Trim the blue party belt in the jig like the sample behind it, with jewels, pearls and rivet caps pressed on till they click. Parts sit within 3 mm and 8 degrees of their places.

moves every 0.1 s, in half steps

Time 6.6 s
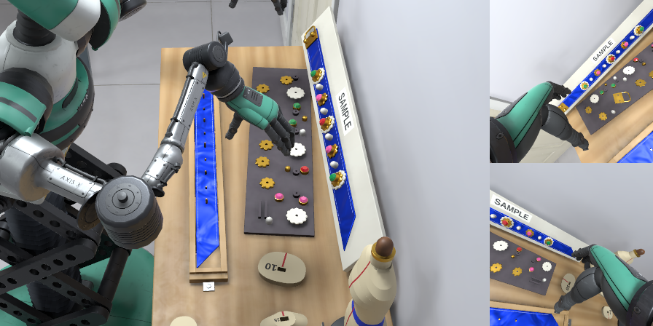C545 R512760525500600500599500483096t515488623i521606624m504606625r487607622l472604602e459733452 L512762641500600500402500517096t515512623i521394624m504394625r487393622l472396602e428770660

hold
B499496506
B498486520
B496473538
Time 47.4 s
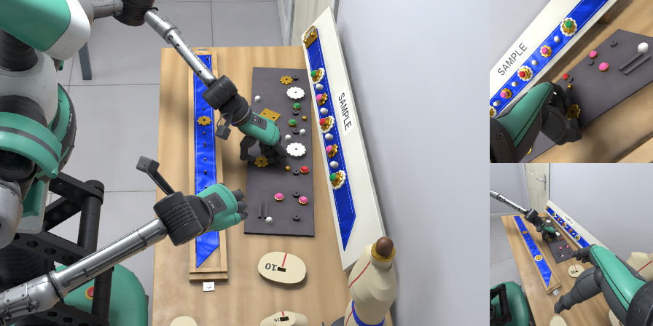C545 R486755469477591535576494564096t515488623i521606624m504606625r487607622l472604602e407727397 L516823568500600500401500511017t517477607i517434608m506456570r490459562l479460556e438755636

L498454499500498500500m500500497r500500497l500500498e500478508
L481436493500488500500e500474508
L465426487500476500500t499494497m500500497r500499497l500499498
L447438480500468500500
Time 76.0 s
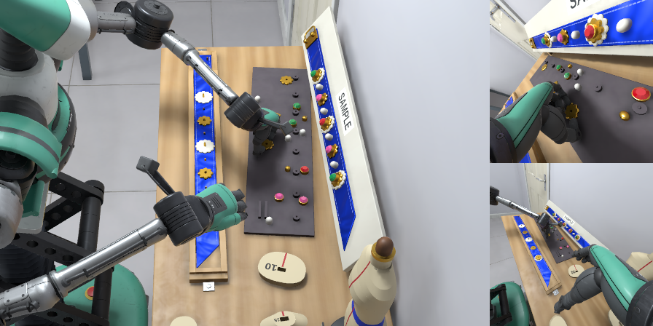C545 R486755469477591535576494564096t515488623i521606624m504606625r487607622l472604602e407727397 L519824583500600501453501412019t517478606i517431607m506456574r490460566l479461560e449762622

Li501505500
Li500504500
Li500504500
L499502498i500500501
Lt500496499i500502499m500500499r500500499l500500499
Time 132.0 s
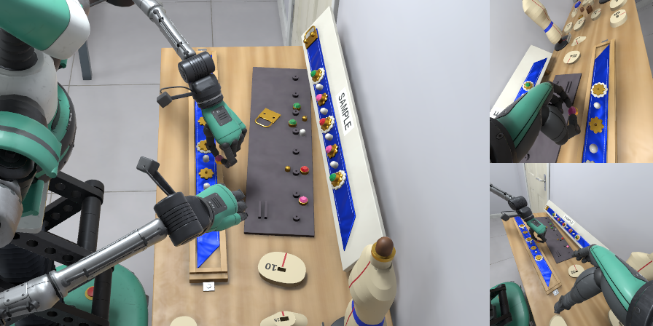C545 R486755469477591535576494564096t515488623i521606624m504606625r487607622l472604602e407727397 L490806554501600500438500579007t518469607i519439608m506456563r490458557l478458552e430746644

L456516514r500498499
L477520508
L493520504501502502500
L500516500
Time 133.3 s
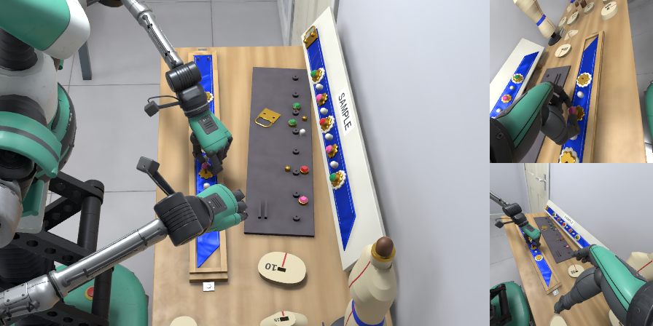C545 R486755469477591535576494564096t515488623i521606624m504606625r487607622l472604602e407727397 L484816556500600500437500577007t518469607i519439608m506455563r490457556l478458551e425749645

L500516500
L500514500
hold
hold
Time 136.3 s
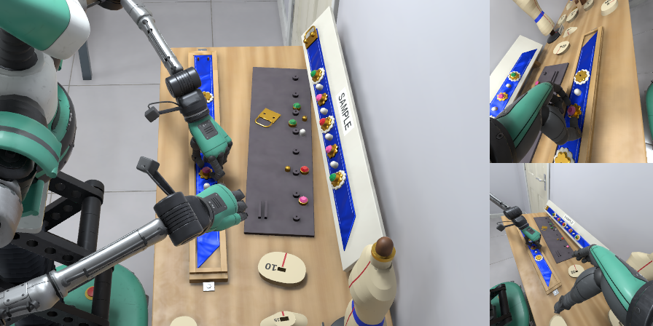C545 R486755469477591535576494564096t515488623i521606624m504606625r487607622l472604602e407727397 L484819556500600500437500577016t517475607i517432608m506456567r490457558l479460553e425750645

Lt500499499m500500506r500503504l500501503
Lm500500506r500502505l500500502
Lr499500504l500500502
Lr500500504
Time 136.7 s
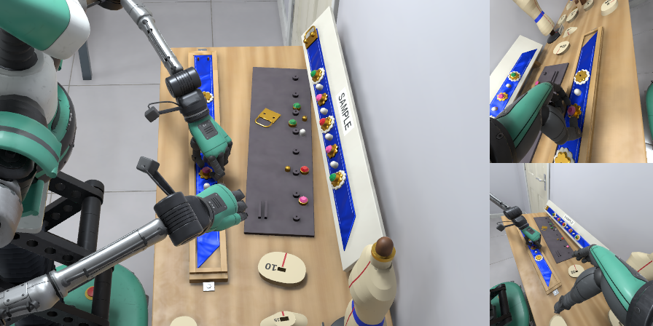C545 R486755469477591535576494564096t515488623i521606624m504606625r487607622l472604602e407727397 L484819556500600500437500577014t517474606i517432608m506456573r490459564l478461557e425750645

Lm500500501r500500502l500500502
L500496500r500500502l500500502
L500486500r500500501
L501474502500496500500
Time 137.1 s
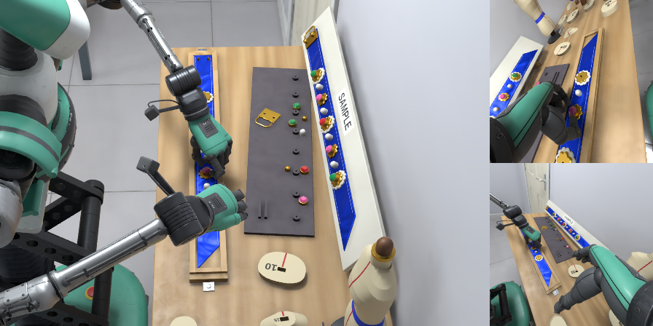C545 R486755469477591535576494564096t515488623i521606624m504606625r487607622l472604602e407727397 L484817556500600500436500577014t517474606i517432608m506456574r490460566l478461559e425750645

L508460506500484500500l501500501
L517452510498470499500
L525460516498464499500
L531472522498462499500e502490501
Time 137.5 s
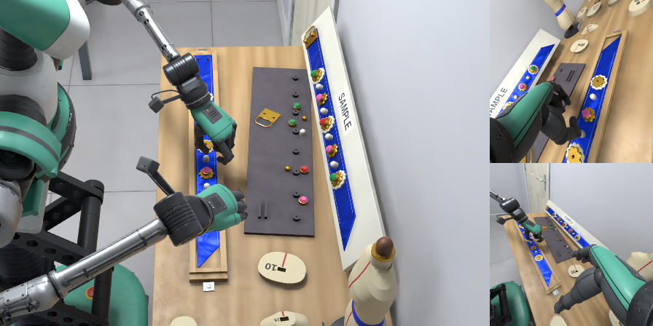C545 R486755469477591535576494564096t515488623i521606624m504606625r487607622l472604602e407727397 L488809559500600499421501562014t517474606i517432608m506456574r490460566l479461559e424748646

L534482526498462501500
L536490525498462501500
L534496524499462498500
L533498522499462498500
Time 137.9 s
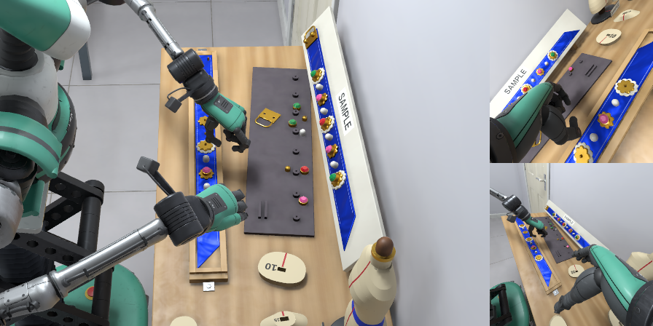C545 R486755469477591535576494564096t515488623i521606624m504606625r487607622l472604602e407727397 L496807564501600498407502537014t517474606i517432608m506456574r490460566l479461559e425748646

L531498522498462499500
L531498522498464499500
L531500520499464498500
L531502520499462498500
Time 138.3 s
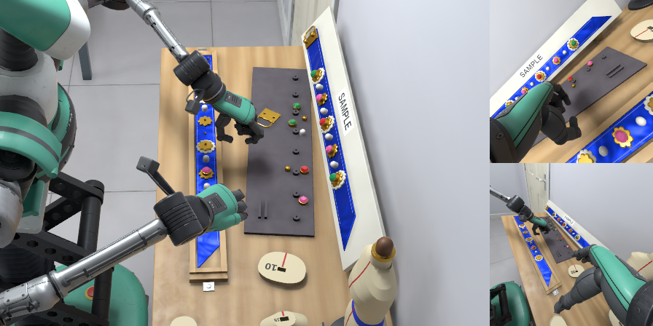C545 R486755469477591535576494564096t515488623i521606624m504606625r487607622l472604602e407727397 L503807568503600497401503510014t517474606i517432608m506456574r490460566l479461559e428750644

L529500521498462499500
L529498521498462499500
L528500519500462500500e525506485
L528500519500462500500
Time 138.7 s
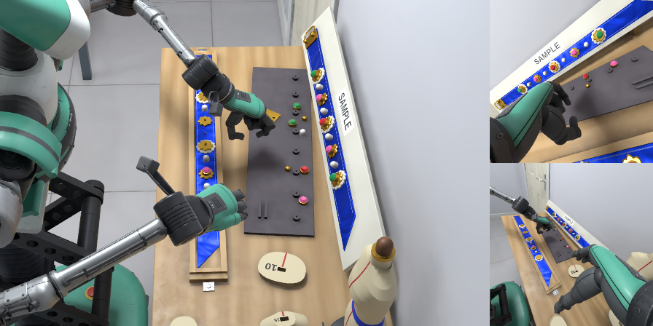C545 R486755469478591535576494564096t515488623i521606624m504606625r487607622l472604602e407727397 L509807573504600496402503481014t517474606i517432608m506456574r490460566l479461559e432752641

L528498519499462498500
L528500519498464499500
L528500519498464499500
L528500519499462498500
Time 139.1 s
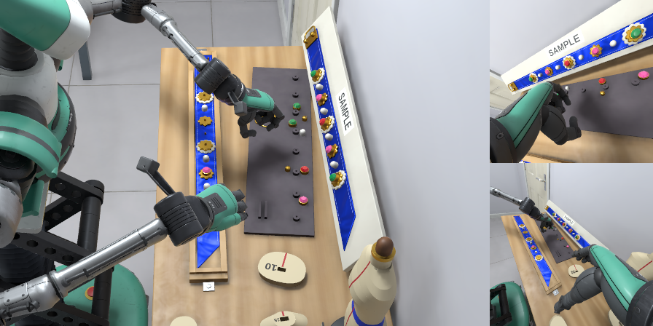C545 R486755469477591535576494564096t515488623i521606624m504606625r487607622l472604602e407727397 L516807577506600496411504455014t517474606i517432608m506456574r490460566l479461559e437754637

L528500519500462500500
L528500519498462501500
L529500521498462499500
L529500521498462499500e528502473
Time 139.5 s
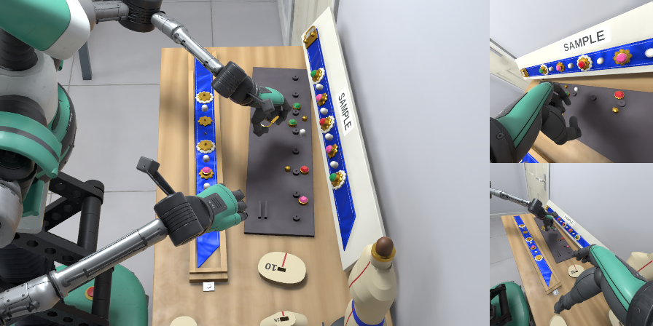C545 R486755469477591535576494564096t515488623i521606624m504606625r487607622l472604602e407727397 L522807581508600496427503432014t517474606i517432608m506456574r490460566l479461559e442757632

L531500520499462498500
L531500520499464498500
L533500520498464501500
L533500522498462501500
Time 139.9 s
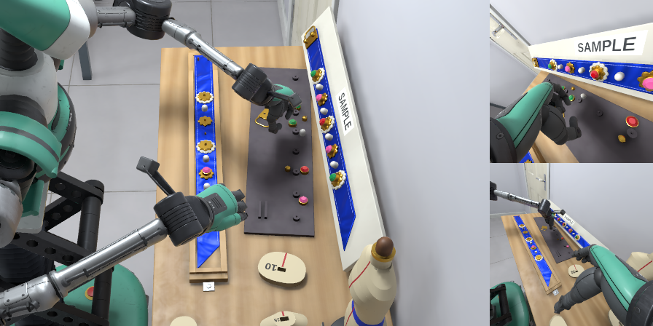C545 R486755469477591535576494564096t515488623i521606624m504606625r487607622l472604602e407727397 L529807585509600497449502414014t517474606i517432608m506456574r490460566l479461559e448758625

L534500524499462498500
L536504525499462498500
L539506527498462499500
L538512525498464499500
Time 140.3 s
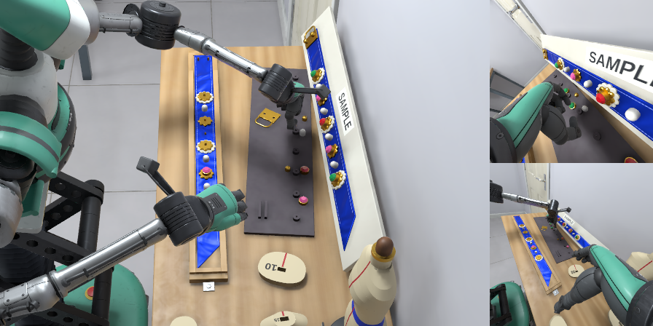C545 R486755469477591535576494564096t515488623i521606624m504606625r487607622l472604602e407727397 L538808591510599498475501403014t517474606i517432608m506456574r490460566l479461559e454759617

L529522521499468498500
L520526513500472500500
L510518507500484500500
hold
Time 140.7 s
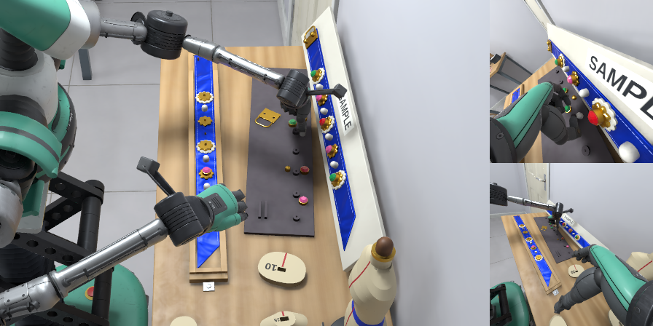C545 R486755469477591535576494564096t515488623i521606624m504606625r487607622l472604602e407727397 L542812593511599500491501400014t517474606i517432608m506456574r490460566l479461559e458759608

hold
L498500501
hold
hold
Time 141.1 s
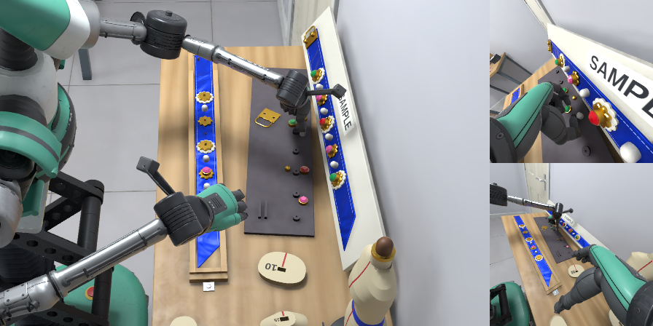C545 R486755469477591535576494564096t515488623i521606624m504606625r487607622l472604602e407727397 L542812593511599500491501400014t517474606i517432608m506456574r490460566l479461559e458760609

L500520500
L500538500e500506494
L500540500
L500528500
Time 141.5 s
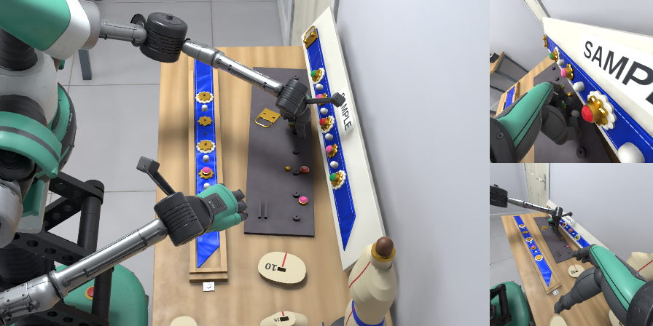C545 R486755469477591535576494564096t515488623i521606624m504606625r487607622l472604602e407727397 L542819593511599500491501400014t517474606i517432608m506456574r490460566l479461559e458761607

L500522500
L500516500
hold
hold
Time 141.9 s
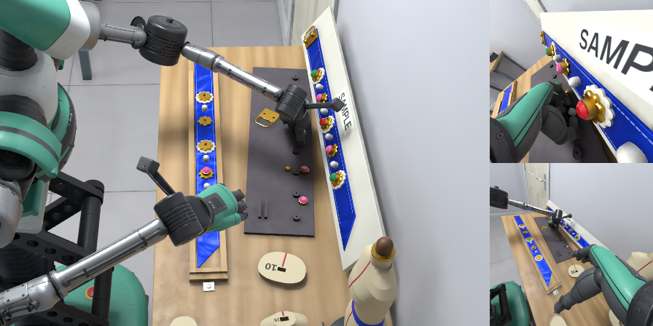C545 R486755469477591535576494564096t515488623i521606624m504606625r487607622l472604602e407727397 L542822593511599500491501400014t517474606i517432608m506456574r490460566l479461559e458762606

hold
Lt500495500i500505500
hold
Li500505500
Li500505500
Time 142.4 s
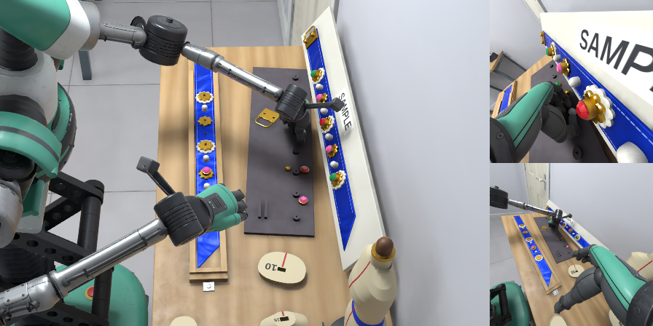C545 R486755469477591535576494564096t515488623i521606624m504606625r487607622l472604602e407727397 L542822593511599500491501400007t517469606i518437608m506456574r490460566l479461559e458762606

Lt500499500i500505500
Lt500499500i500505500
Lt500497500i500505500
Lt500496500i500505500
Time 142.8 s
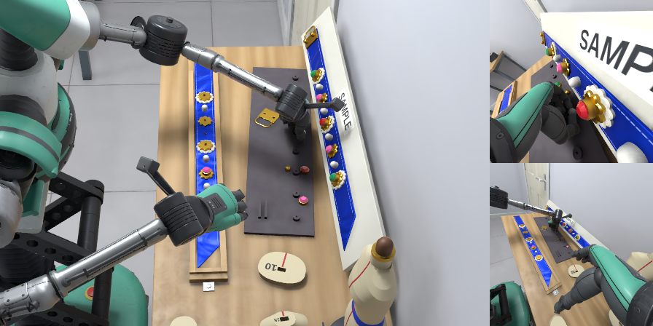C545 R486755469477591535576494564096t515488623i521606624m504606625r487607622l472604602e407727397 L542822593511599500491501400003t517467607i518442608m506456574r490460566l479461559e458762606

Lt500500499i500501499
Lt501497498i501504497m500500498r500500498l500500499
Lt501494496i501506495m500500497r500500497l500500497
Lt501493496i501507496m500500497
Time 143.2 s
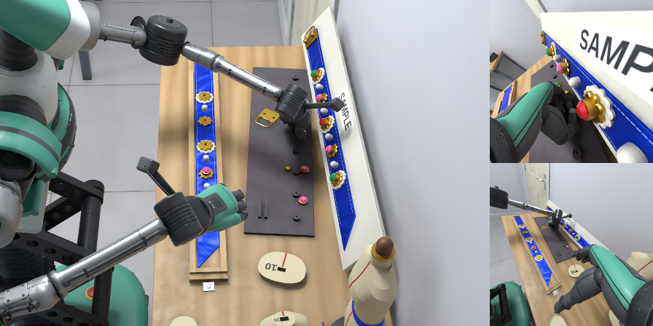C545 R486755469477591535576494564096t515488623i521606624m504606625r487607622l472604602e407727397 L542822593511599500491501400002t518467606i518442608m506456572r490460564l479461557e458762606

L500496500t501492496i502508496m500500497r500500497l501500497
L500488500t500494497m500500497r500500497
L498472501t499495498i501507497m500500497l501499498
L494456500500504500500m500500497r500500497l500500498
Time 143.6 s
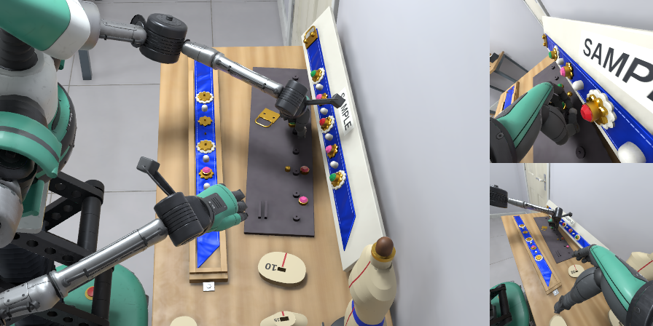C545 R486755469477591535576494564096t515488623i521606624m504606625r487607622l472604602e407727397 L542818593511599500490501400002t518467606i518442608m506456568r490460561l479460555e458761607

L477444498500510500500m500500497l500500498
L447440496500520500500t500495497m500500497r500499497l500500498
L418452496500528500500e448490587
L397474496500532500500t501494497i502508496m500499498l500499498e434492589
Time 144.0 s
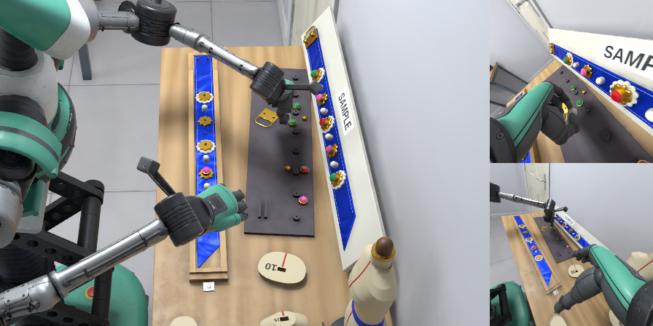C545 R486755469477591535576494564096t515488623i521606624m504606625r487607622l472604602e407727397 L528807593511599498475501403002t517467606i518442609m506456565r491459558l479460552e451759621

L388490494498534501500t501493496i502508495m500499498r499499498e426494583
L388498492499536502500i502509495l500499499e422492576
L387502490499538502500r499499499l500499499e421484568
L387502490501538502500r500498499e420476562
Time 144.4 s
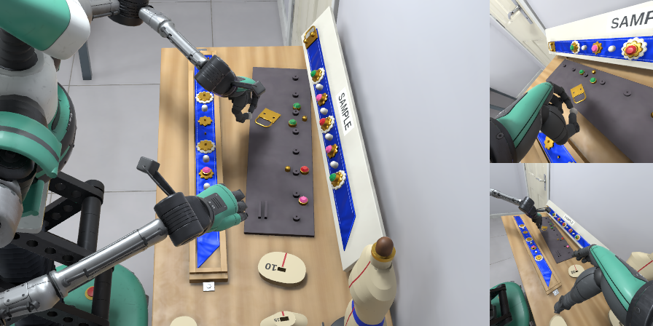C545 R486755469477591535576494564096t515488623i521606624m504606625r487607622l472604602e407727397 L504807591510599495450501413003t518467606i519442609m506455563r490458556l478459551e435757637

L390502492501534502500
L398502493499528502500
L415508495499522502500
L440514494499516502500
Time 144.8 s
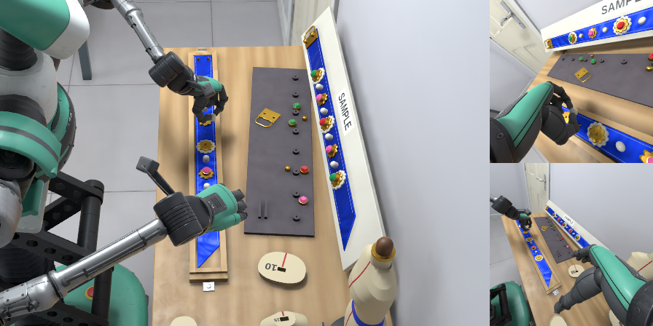C545 R486755469477591535576494564096t515488623i521606624m504606625r487607622l472604602e407727397 L484808590509599493434500425003t518467606i519442609m506455563r490457556l478458550e420752647

L466518497501510502500
L487518499
L496518499
L500516500
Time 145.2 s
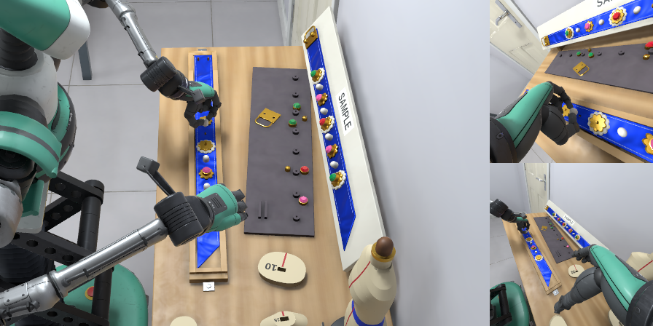C545 R486755469477591535576494564096t515488623i521606624m504606625r487607622l472604602e407727397 L481812590508599493432500427003t518467606i519442609m506455563r490457556l478458550e417751648

L500510500
L500504500
hold
hold
L498514501
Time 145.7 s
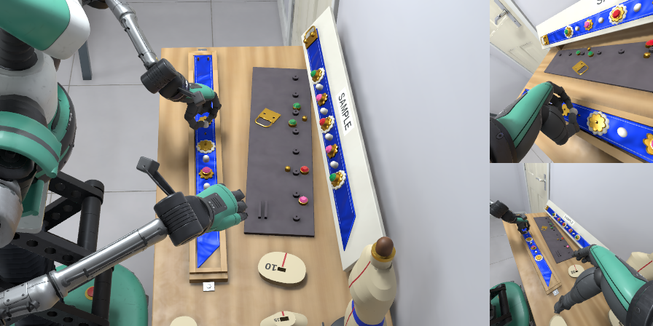C545 R486755469477591535576494564096t515488623i521606624m504606625r487607622l472604602e407727397 L481813590508599493432500426003t518467606i519442609m506455563r490457556l478458550e417752648

L499528502
L499528502
L498520501
L500514500
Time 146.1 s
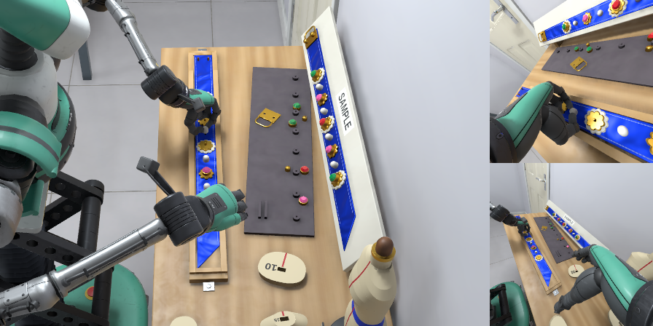C545 R486755469477591535576494564096t515488623i521606624m504606625r487607622l472604602e407727397 L481818590508599493432500427003t518467606i519442609m506455563r490457556l478458550e417754647

L500512500
hold
L500502500
hold
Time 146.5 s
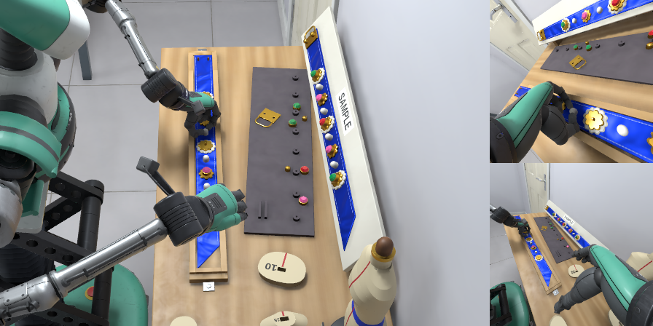C545 R486755469477591535576494564096t515488623i521606624m504606625r487607622l472604602e407727397 L481820590508599493432500427003t518467606i519442609m506455563r490457556l478458550e417754647

hold
L500504500t501486493i503515490m500500501r500501501l500500501
L500506500t502478486i504522482
L500510500t503474483i506525479
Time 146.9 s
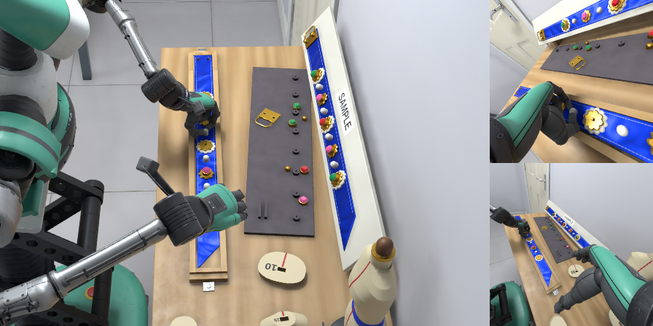C545 R486755469477591535576494564096t515488623i521606624m504606625r487607622l472604602e407726397 L481820590508599493432500426002t518466606i518442608m506455564r490458556l478458551e417754647

L500516500t503473482
L500522500i506526478m500500499r500499499
L500528500t503473482i506526480
L501532502
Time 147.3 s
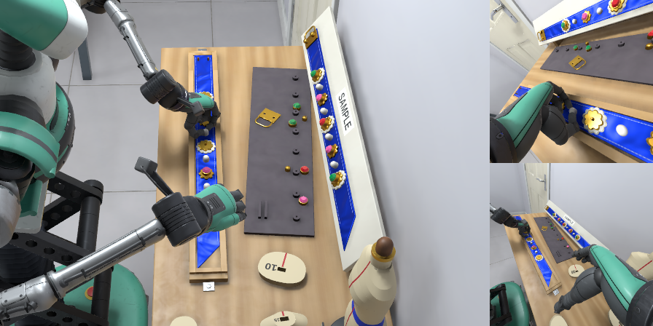C545 R485755469478591535576494564096t515488623i521606624m504606625r487607622l472604602e407726397 L481820590509599493432501426002t518466606i518441608m506455563r490457556l478459551e417755647

L501532502
hold
hold
L501522504
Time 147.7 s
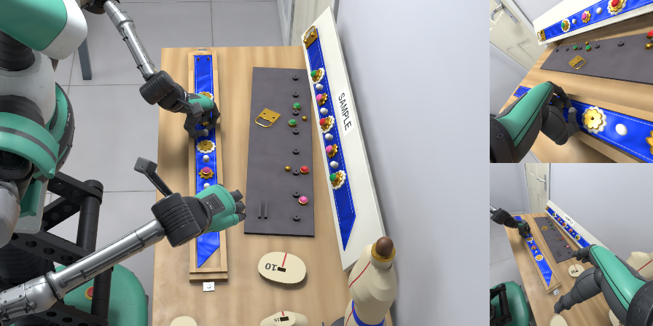C545 R485755469478591535576494564096t515488623i521606624m504606625r487607622l472604602e407726397 L481820590510599493432501427002t518466605i518441607m506455563r490457556l478459551e417755647

L501514504
L501506502
L501502502
L501502502
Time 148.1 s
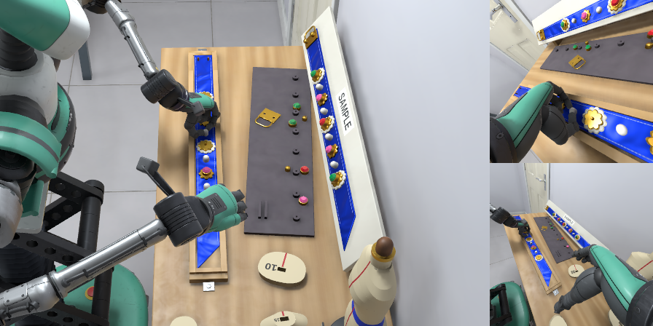C545 R486755469477591535576494564096t515488623i521606624m504606625r487607622l472604602e407727397 L481820590508599492432500427002t518466606i518442608m506455563r490457556l478459551e417755647

L501502502
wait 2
Lt501485492i503515491
Lt500500499i500501500
Lt500501500i500499500
Lt500502500i500498500
Lt500503500i500497500
Lt500503501i499496500
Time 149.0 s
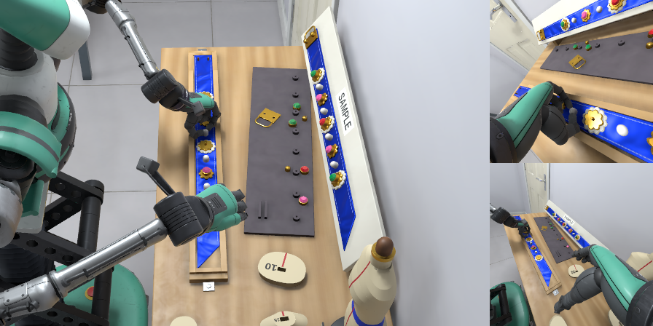C545 R486755469477591535576494564096t515488623i521606624m504606625r487607622l472604602e407727397 L481820590508599493432500426005t518468606i518440609m506455563r490457556l478459551e417755647

Lt499509500i498491499m500501504r500502503l500501501
Li499491499m500502507r500503504l501503503
Lm500502507r500502507l501502505
Lt500501500m500500506l501501503
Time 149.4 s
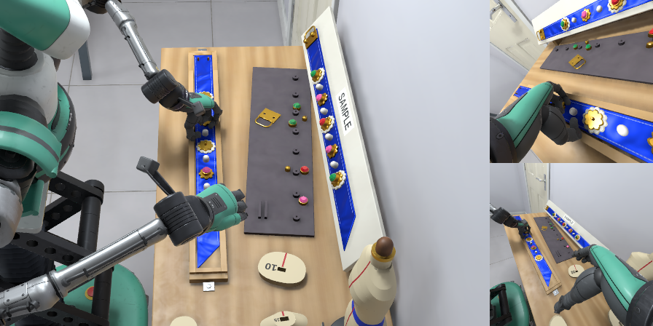C545 R486755469477591535576494564096t515488623i521606624m504606625r487607622l472604602e407727397 L481820590508599493432500426017t517476606i517431608m506457569r490460560l478461554e417755647

Lm500499504r500501503l500500502
Lm500499503r500500502l500500502
Lr500500502
Lm500500501r500500502
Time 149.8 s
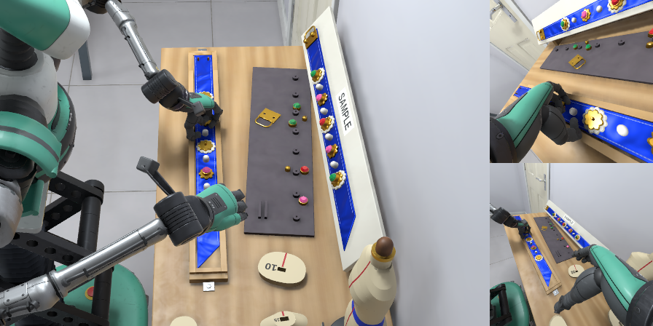C545 R486755469477591535576494564096t515488623i521606624m504606625r487607622l472604602e407727397 L481820590508599493432500426018t517476607i517430608m506457574r490460565l478461557e417755647

L500492500r500500502l501500502e503490503
L500478500
L507460496500496500500
L522444490501490502500l500500501
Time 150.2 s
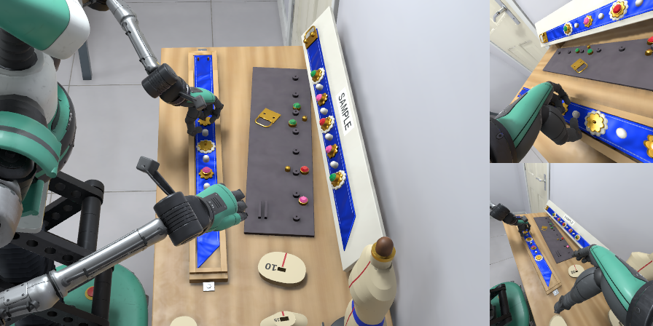C545 R486755469477591535576494564096t515488623i521606624m504606625r487607622l472604602e407726397 L482814589508599493434500425018t517476607i517430608m506457574r490460566l479461559e418753647

L548446478501482504500
L577462464501476504500
L597480454501472504500e606538426
L605492452501468504500e607530414
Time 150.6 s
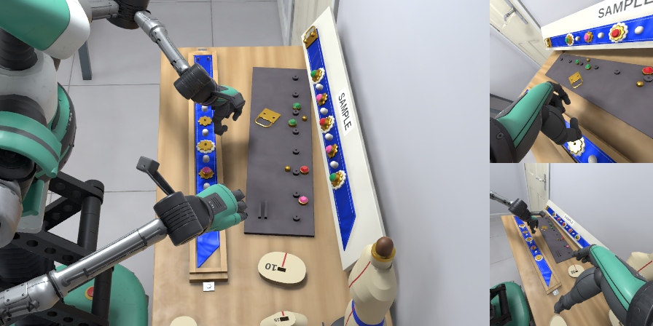C545 R486755469477591535576494564096t515488623i521606624m504606625r487607622l472604602e407727397 L499807582506600495449499414018t517476607i517430608m506457574r490460566l479461560e434759637

L604498450504466505500
L602500450504466505500
L602500450503466503500
L603500452502468501500
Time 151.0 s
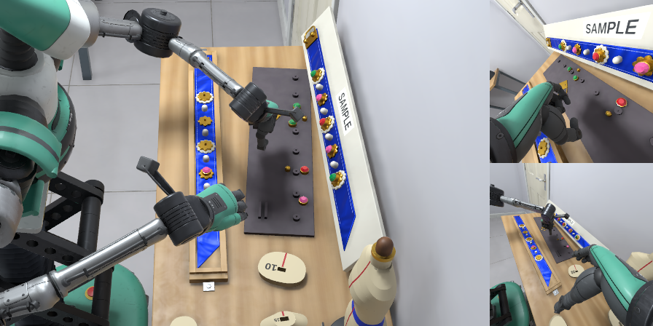C545 R486755469477591535576494564096t515488623i521606624m504606625r487607622l472604602e407727397 L522807571503600499472499404018t517476607i517430608m506457574r490460566l479461560e454762614

L599504453502470501500
L590510458502476501500
L574518467502482501500
L548528480502486499500
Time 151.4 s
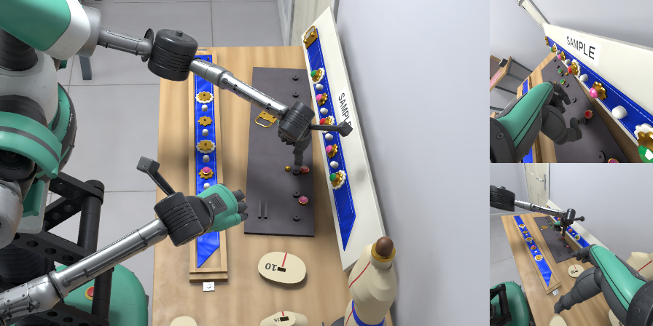C545 R486755469477591535576494564096t515488623i521606624m504606625r487607622l472604602e407727397 L539809562500600501489501401018t517476607i517430608m506457574r490460566l479461560e465758587

L524528491
L510516499
L503504503499500498500
hold
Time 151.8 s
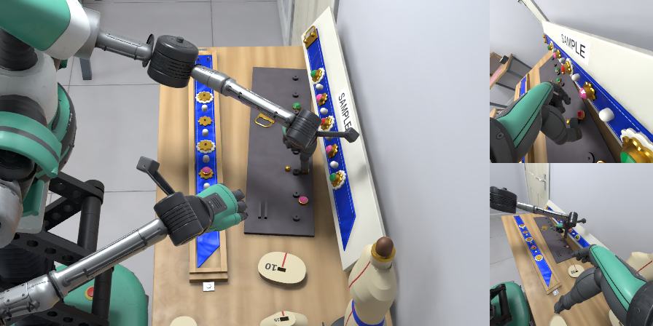C545 R486755469477591535576494564096t515488623i521606624m504606625r487607622l472604602e407727397 L541812562501600501491501400018t517476607i517430608m506457574r490460566l479461560e466757580

hold
hold
L501520502
L501540502
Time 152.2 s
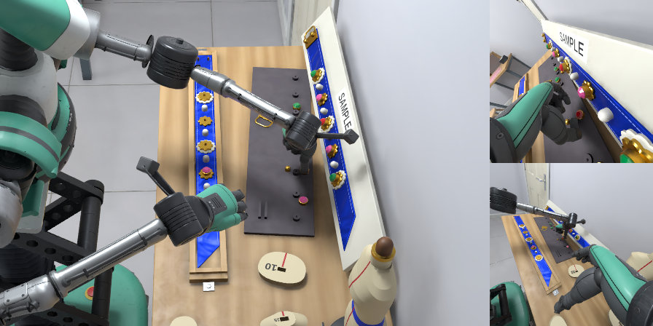C545 R486755469477591535576494564096t515488623i521606624m504606625r487607622l472604602e407727397 L541815562501600501491501400018t517476607i517430608m506457574r490460566l479461560e465757580

L500542500
L499530498
L500522500
L500516500
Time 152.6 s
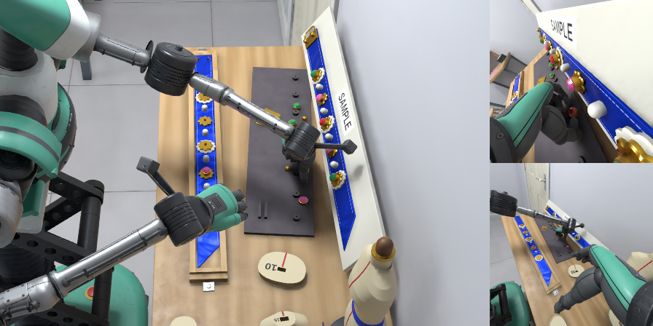C545 R486755469477591535576494564096t515488623i521606624m504606625r487607622l472604602e407727397 L541821562501600501491501400018t517476607i517430608m506457574r490460566l479461560e465759577

L500508500
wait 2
Lt500497500i500503500
Lt500495500i500505500
Li500505500
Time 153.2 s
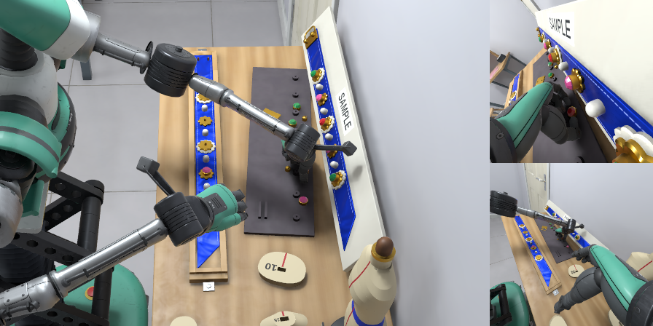C545 R486755469477591535576494564096t515488623i521606624m504606625r487607622l472604602e407727397 L541822562501600501491501400014t517474607i517432608m506457574r490460566l479461560e464760577

Li501505500
Li501505500
Lt500498500i501505500
Lt500497500i500505500
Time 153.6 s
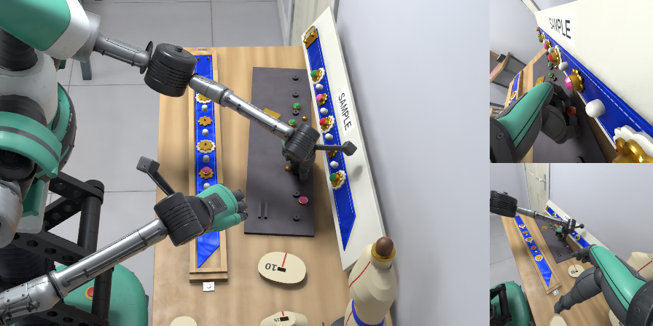C545 R486755469477591535576494564096t515488623i521606624m504606625r487607622l472604602e407727397 L541822562501600501491501400008t517471607i518438608m506457574r490460566l479461560e464760577

Lt500500499i500501499
Lt500497498i500504498m500500499r500500498l500500498
Lt501494497i501506496m500500497r500500497l501500497
Lt501493497i501507496
